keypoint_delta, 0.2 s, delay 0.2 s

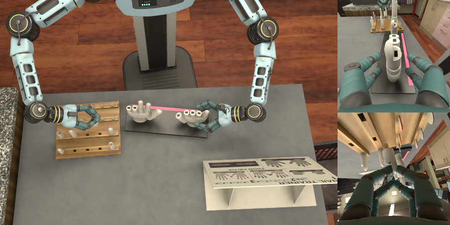R -283 1311 478, 79 60 12, 0 -19 98, 1, tips 19 -7 130, 19 11 132, -19 5 130, -19 -4 130. L 118 1359 501, -91 41 8, 8 0 100, 54, tips 19 35 131, 19 -35 131, -19 -35 131, -19 35 131. Base. Camera 1445, 0 93 36, 100 0 0

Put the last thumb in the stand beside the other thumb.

R530447507487515503482523495t499526483i500458466m500464470r500535471 L500500500500500505499500496t500500500i500500500m500500500r500500500 B500500500
